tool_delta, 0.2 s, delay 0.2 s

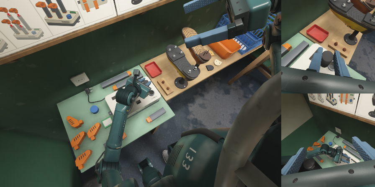R 114 204 272, -85 51 9, 13 4 99, 110. L 39 614 359, 45 58 68, 83 1 -56, 26. Base. Camera 797, 1 90 43, 100 -2 0

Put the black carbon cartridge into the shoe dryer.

R500500500 L483537526491500507487 B500500500
